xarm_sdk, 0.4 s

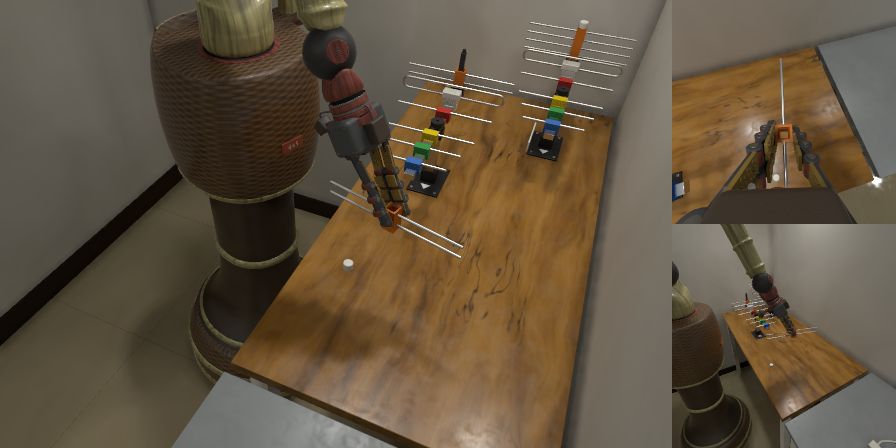R 579 -95 246, 48 6 -88, 13 -99 1, 23. Base. Camera 1010 -637 851, -53 51 -68, 69 72 0
arm.set_servo_cartesian([578.7, -95.5, 245.7, 179.6, -28.6, 7.5])
arm.set_gripper_position(148)
base.move(0.0, 0.0, 0.0)

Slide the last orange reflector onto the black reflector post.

arm.set_servo_cartesian([553.1, -38.4, 331.3, 179.7, -27.8, 3.5])
arm.set_gripper_position(87)
base.move(-0.1, 0.1, 0.0)
